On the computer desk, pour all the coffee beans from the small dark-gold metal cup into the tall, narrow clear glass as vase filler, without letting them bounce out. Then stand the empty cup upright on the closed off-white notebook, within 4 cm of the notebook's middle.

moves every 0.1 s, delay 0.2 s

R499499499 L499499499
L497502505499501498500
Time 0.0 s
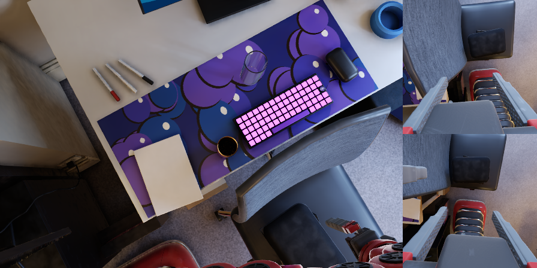C584 R566680182500600500549500413080e553618135 L564681217500600500549500413080e516619209

L494506515497502495500
L489511528494502491500
L486515540492503487500
Re501499503 L484516550491503483500e456524544
Re501499503 L483518556491502481500e452526546
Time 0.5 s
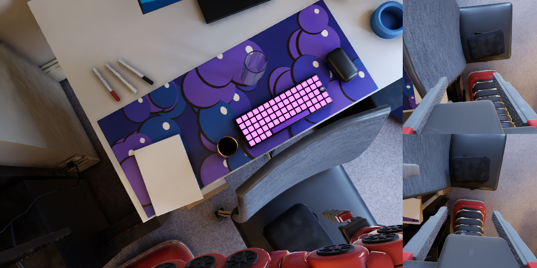C584 R566680182500600500549500413080e553618135 L563684222505600496547494412080e513622212

Re502499502 L482517560492501479500e449524547
Re501500503 L482516562493500478500e451530545
L482514563494498477500e453535542
L482516564495497477500
R500499498 L479518564497495477500
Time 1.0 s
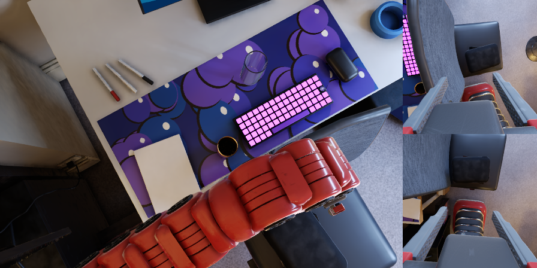C584 R566680182500600500549500413080e553618135 L557691244529594484541473413080e496632229

L478520563500493477500
L474524560502491478500
L470526557505489479500
L465529550507487481500
L460532541510485483500
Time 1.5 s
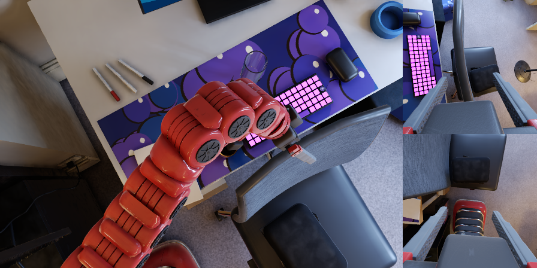C584 R566680182500600500549500413080e553618135 L550698269556581484537458417080e480648242

L458533530512485486500
L457534517514485489500
L456533505514486493500
L456532493516487496500
L455531483516487499500
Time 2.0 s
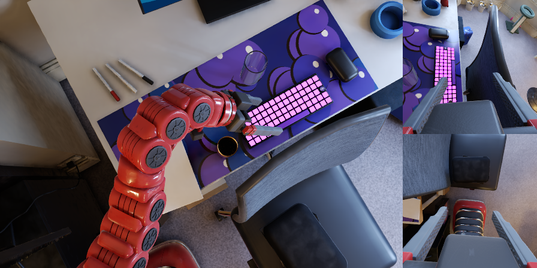C584 R566680182500600500549500413080e553618135 L535710283573569506543461418080e468675237

L454530472518489502500
L453527463518490505500
L456523458518493507500
L461518456517495508500
L468514459515498507500e493527441
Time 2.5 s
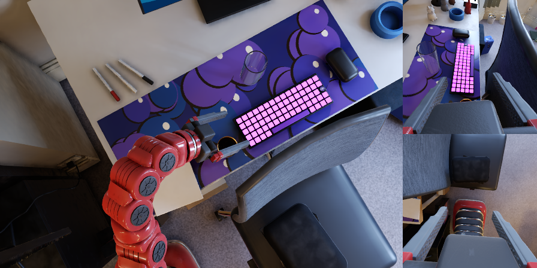C584 R566680182500600500549500413080e553618135 L517722276570564533556480420080e466698212

L474510464512499506500
L482506474509500505500
hold
R499499499
hold
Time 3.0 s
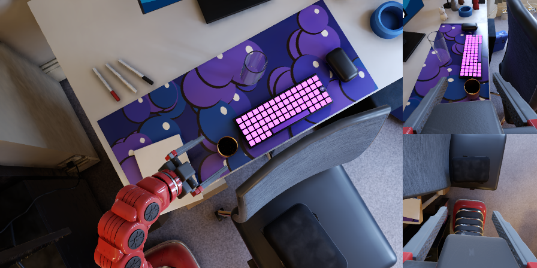C584 R566680182500600500549500413080e553618135 L505727262563562547560499420080e463709189

hold
hold
hold
L499498498
L499498498
L499498498
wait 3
R499503499e501503501 L499502499e500504501
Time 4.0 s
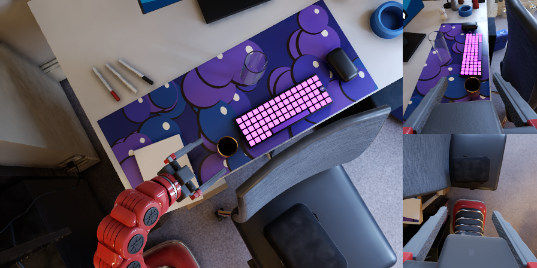C584 R566680182500600500549500413080e553618135 L505727261563562547560500420080e462710187

R499509499e501510501 L499509499e500510501
R499517498e501518500 L499517499e500518501
R500525498e501525500 L500525499e500525500
R500532498e500530500 L500532499e500530499
R500532499e500531500 L500532499e500531499
R499531499e500530501 L499530499e500530500
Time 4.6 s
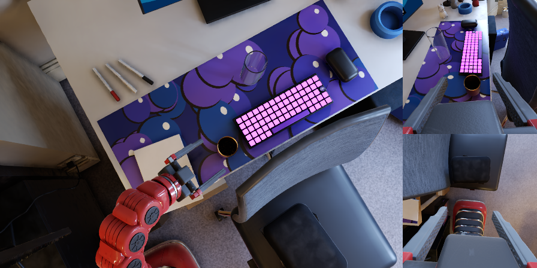C584 R566686182500600500549500413080e553622135 L504732261563562547560500420080e462714187

R499528499e500529501 L499528499e501529500
R499528498e500529501 L499528499e501529500
R499528498e501529501 L500528499e501529500
R499527498e501528501 L500527499e500528501
R499525499e501527501 L500525499e500527501
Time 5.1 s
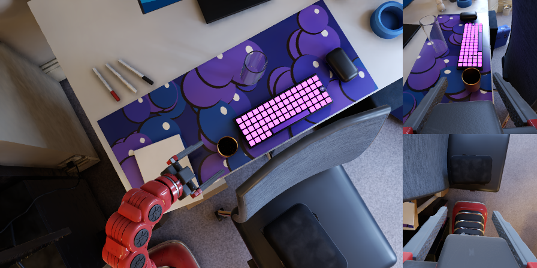C584 R566698182500600500549500413080e553634135 L504745261563562547560500420080e462726187

R499525499e501526501 L499525499e500527501
R499525499e501526501 L499525499e501527501
R500527499e501527501 L499526499e501528501
R500528499e501528501 L500527499e501529501
R500528499e501529501 L500528499e501530501
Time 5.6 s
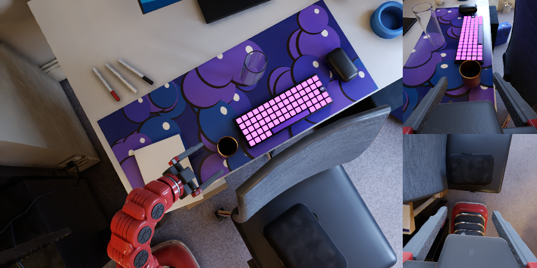C584 R566708182500600500549500413080e553645135 L504755261563562547560500420080e462736187

R499526499e501529501 L500527499e501529501
R499522498e501526501 L499522499e501527503
R499515498e501519501 L499515499e501520503
hold
L500502499
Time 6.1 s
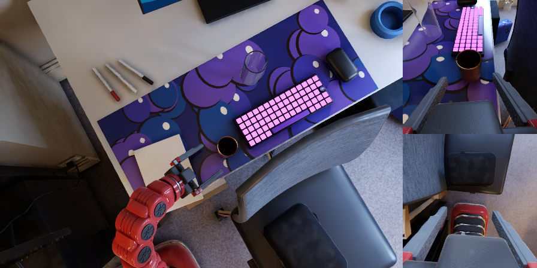C584 R566719182500600500549500413080e553655135 L504766261563562547560500420080e462747187

hold
hold
R500500499 L507506504
L514513510
L521520516
L524523519
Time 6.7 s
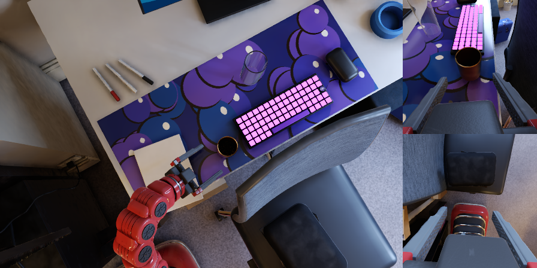C584 R566720182500600500549500413080e553658135 L505767261563562547560500420080e463750187

L524523519
L523522517
R499499499 L520520514
L517517512
L514514510
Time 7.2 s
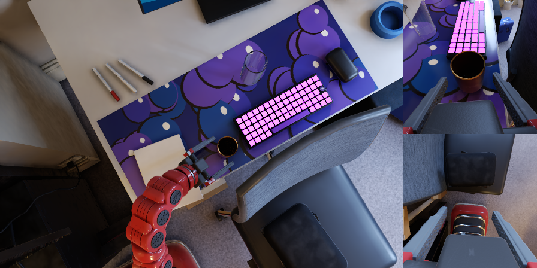C584 R566720182500600500549500413080e553658135 L514776268563562546559500419080e465752191

L511510509
L507507505
hold
hold
hold
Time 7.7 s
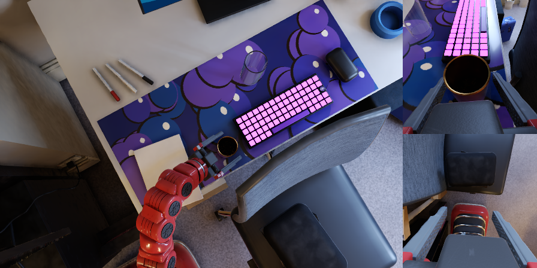C584 R566720182500600500549500413080e553658135 L520782272563562547559500420080e468754194

L499499500500500500460
L499499500500500500460
L499499500500500500460
L500498499500500500460
L500498499500500500490
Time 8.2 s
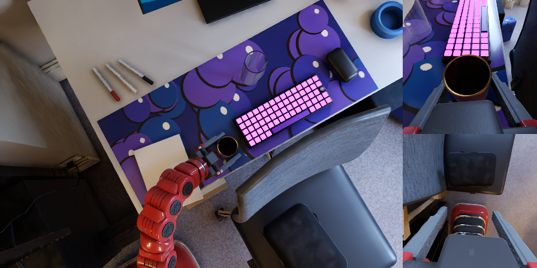C584 R566720182500600500549500413080e553658135 L520782273563562547560500420062e468754194

L500498499500500500490
L499497499500500500490
L499489500
L498478501
L498466505
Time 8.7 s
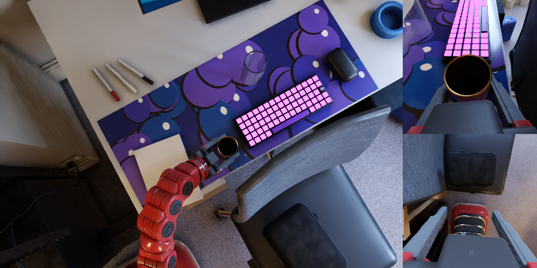C584 R566720182500600500549500413080e553658135 L520782273563562547560500420058e468754194

L497457509500501500500
L495449517500502500500
L494443525500503500500
L493440535
L492440542
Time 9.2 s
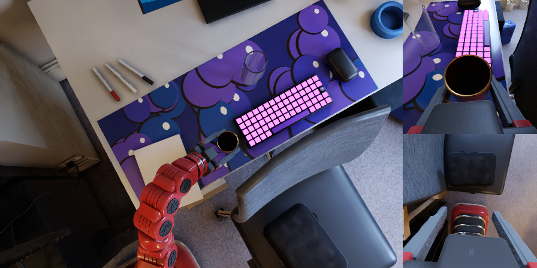C584 R566720182500600500549500413080e553658135 L519768276563562546559500419058e469748199

L492443549502500502500
L492448553505500505500
L494456554509501510500
L495464553513503515500
L496471552516504518500
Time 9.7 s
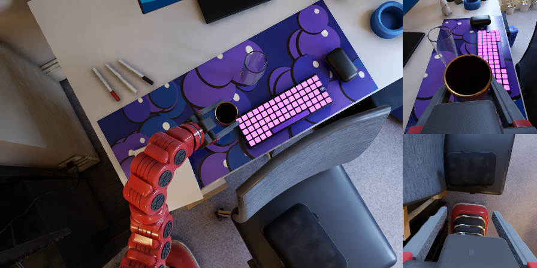C584 R566720182500600500549500413080e553658135 L517748294562563546557504418058e467733219

L498478550517505519500
L500484549518504519500
L501487548519503519500
L502492548519502520500
L503494548520501520500
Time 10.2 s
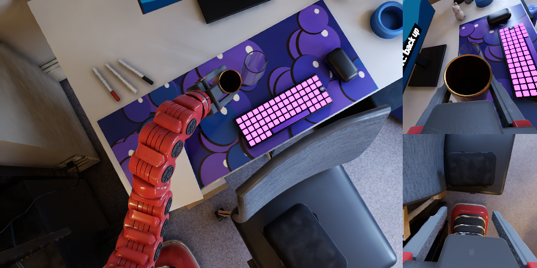C584 R566720182500600500549500413080e553658135 L516739314551566555548532418058e468719234

L506500547518499519500
L507503547518497518500
L509507542516496517500
L509510536515495515500
L510512527512495512500
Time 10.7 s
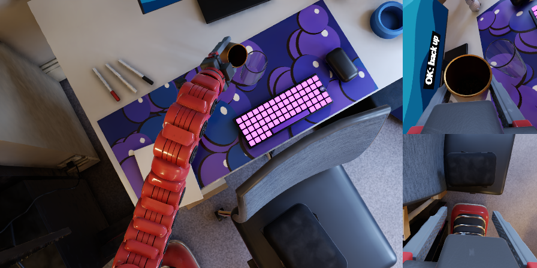C584 R566720182500600500549500413080e553658135 L519739334535562570536559428058e476711241

L510514518510495509500
L508510509
hold
L502502499502499502500
hold
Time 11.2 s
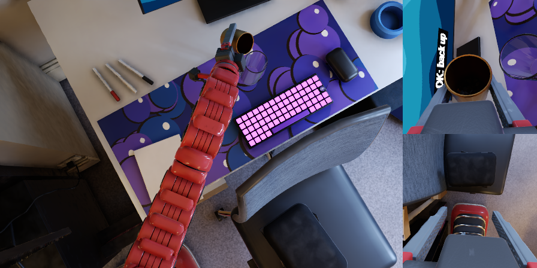C584 R566721182500600500549500413080e553658135 L522744343523556579531573439058e487707243

hold
hold
hold
hold
hold
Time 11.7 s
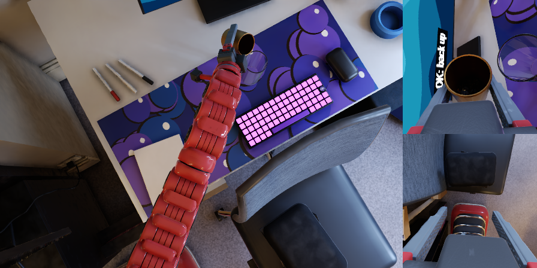C584 R566720182500600500549500413080e553658135 L522745343522556580531574440058e488707242

hold
L501497499501503503500
L503496499502507507500
L506496500504511511500
L507495500506513514500
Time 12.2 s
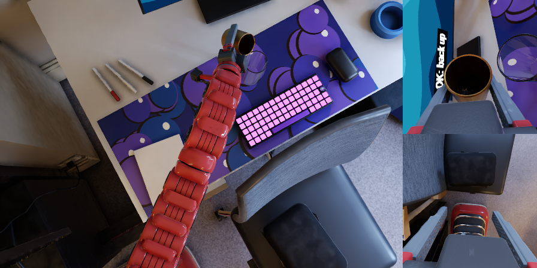C584 R566720182500600500549500413080e553658135 L523745344522556580529575440058e488707242

L509495499507515516500
L510495498508516518500
L510495499509517518500
L509495500510517518500
L509495500511517518500
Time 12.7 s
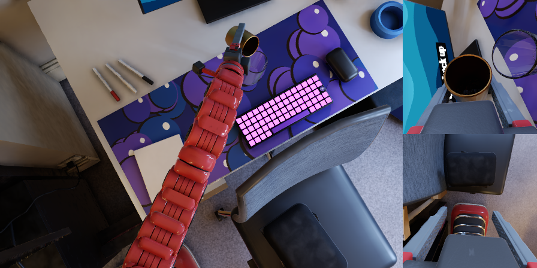C584 R566720182500600500549500413080e553658135 L526744344525554580503582443058e488706243

L508495500512517518500
L509495498513517517500
L509495498514516517500
L509495497514515516500
L508494497515514514500e492508498
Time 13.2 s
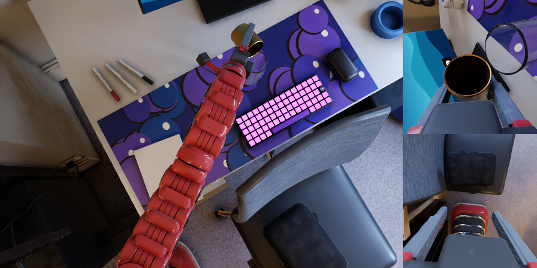C584 R566721182500600500549500413080e553658135 L529743344531549582471587459058e486708243

L508495495514512512500e493509497
L506495495514511511500
L506495495514510510500
L506494495514509509500
L505494495514508508500
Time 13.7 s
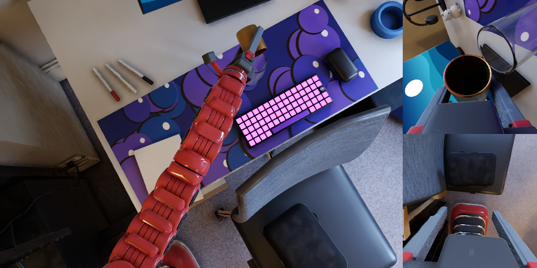C584 R566720182500600500549500413080e553658135 L533741343537539584451585482058e484712241

L505493495514508507500
L504494495514507506500
L504494494514507505500
L504494493515506504500
L503495493515506504500
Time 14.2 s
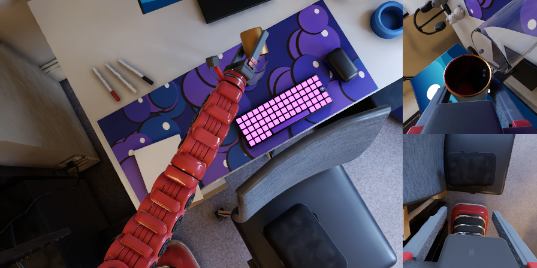C584 R566720182500600500549500413080e553658135 L535740342543527586441581503058e481716239

L504494492515506503500
L503493493515505503500
L503492493515505503500
L502492493515504503500
L502492492515504503500
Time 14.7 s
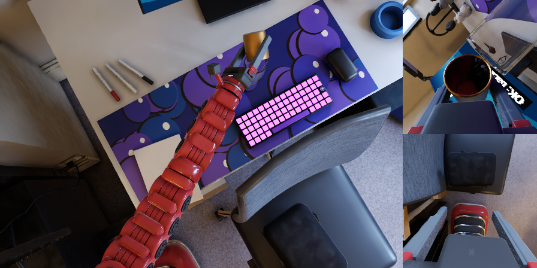C584 R566720182500600500549500413080e553658135 L536739340548513587438575523058e479722237

L501493492515503502500
L501494492514503502500
L501495492513503502500
L500496494510502502500
L499496495506501501500
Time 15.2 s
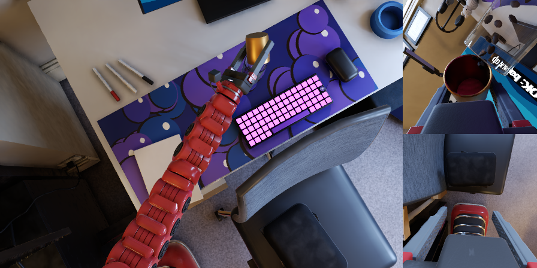C584 R566720182500600500549500413080e553658135 L537737338552498585437567540058e478728236

hold
hold
hold
hold
hold
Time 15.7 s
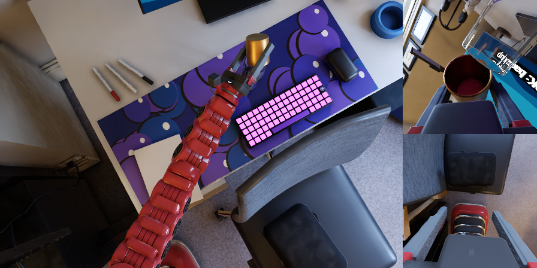C584 R566720182500600500549500413080e553658135 L537736337553493584437564545058e479730235

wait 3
L499497497
hold
hold
L499497498
hold
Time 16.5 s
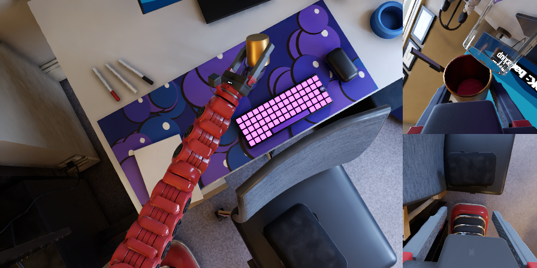C584 R566720182500600500549500413080e553658135 L538736337553493584437564545058e479730235

hold
L492492502496498498500
L484487505492495497500
L473485506487492494500
L465488504485491493500
L459494499483489491500
L457498494482488489500
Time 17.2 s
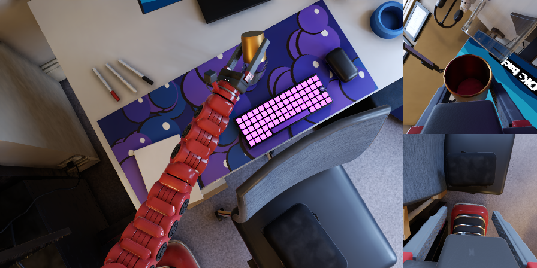C584 R566720182500600500549500413080e553658135 L533734338549499587437569536058e477729234

L460503487482487488500
L462505484482487487500
L465505481483486486500
L468509479483485485500
L471510477484484485500
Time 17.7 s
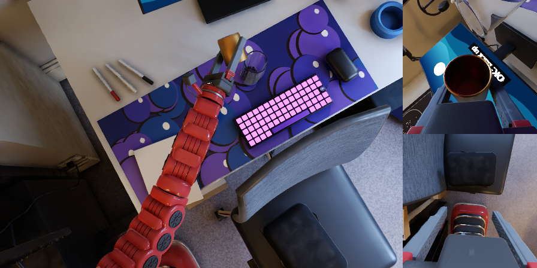C584 R566720182500600500549500413080e553658135 L518734336536514592445583509058e474726227

L473511476484484485500
R500499498 L476511474485484484500
L477509475486483484500
L479509475487483484500
L481509475488482484500
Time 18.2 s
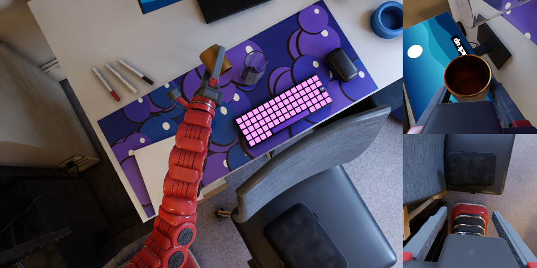C584 R566721182500600500549500413080e553658135 L507738328522528593464591481058e481728217

R500499499 L482508475489483483500
L483507475490482483500
L484507476491482482500
L485507476492482482500
L485507476493482482500
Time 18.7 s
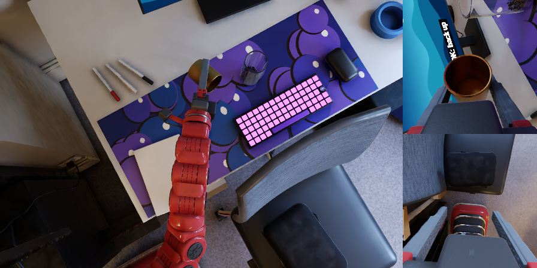C584 R566721182500600500549500413080e553658135 L499741319510539591492592461058e487728209

L487507475493482483500
L487507475494482483500
L487506476495481482500
L488507476495481482500
L489507476496481482500
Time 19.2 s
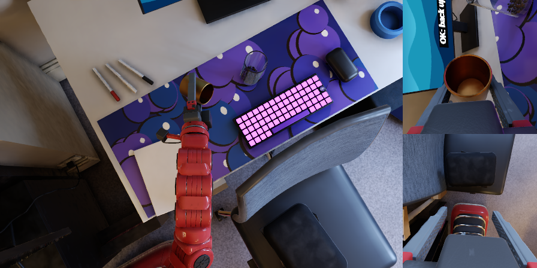C584 R566721182500600500549500413080e553658135 L493745310499547588523586454058e492728203

L488506476497481482500
L488505476498481482500
L489505476498481482500
L490505476499481483500
L490505476500481483500
